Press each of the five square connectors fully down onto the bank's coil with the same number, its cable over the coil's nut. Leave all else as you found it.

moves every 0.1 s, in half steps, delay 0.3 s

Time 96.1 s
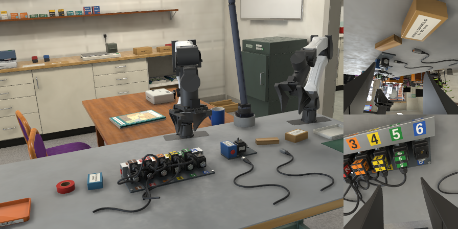C517 R506604531503599486595501530060 L616613601449570450565493425075

hold
hold
hold
hold
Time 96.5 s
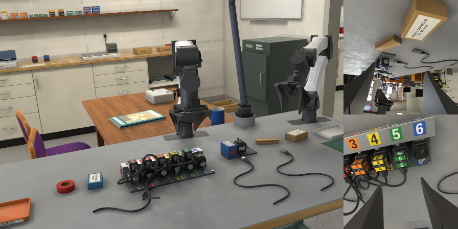C517 R506604531503599486595501530060 L616613601449570450565493425075

done
